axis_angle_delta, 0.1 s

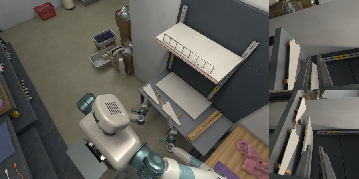R 504 -115 128, 75 65 -12, 21 -6 98, 16. L 533 172 128, 86 49 -15, 17 0 99, 14. Base. Camera 15 -234 1343, 35 38 -86, 69 -72 -4

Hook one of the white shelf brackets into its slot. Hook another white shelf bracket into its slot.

right position: -0.7 -0.1 -1.0; rotation: -0.65 -0.72 0.26 3.0
left position: -0.8 0.0 -0.9; rotation: 0.59 0.15 0.79 3.2
base: 0.0 0.0 0.0
